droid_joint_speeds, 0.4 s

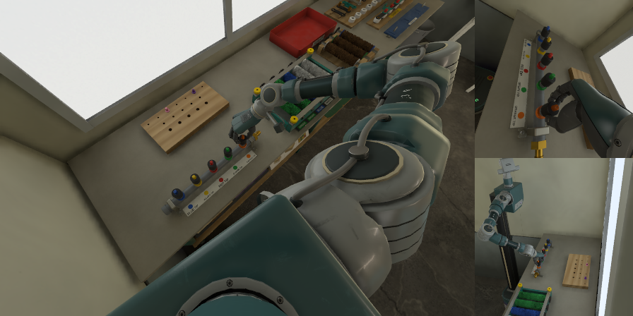R joints 51 75 -89 101 113 -33 -71, 397 -267 107, 1 -1 -100, 32 95 0, 23, tips 14 27 124, 25 66 126, 6 65 125, -10 42 56, -22 42 51. Torso joints 906. Base. Head -34 66. Camera 102 -40 753, 33 -23 -91, -57 -82 0

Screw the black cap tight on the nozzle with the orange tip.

[0.15, 0.11, -0.31, 0.24, -0.82, 0.52, 1.34, 0.91, 0.000, 0.000, 0.000, 0.000, 0.000, 0.000, 0.000, 0.000, 0.000, 0.000, 0.005, -0.003, 0.000, 0.000, 0.000, -0.001, 0.000, 0.000, 0.000, 0.00, 0.00]
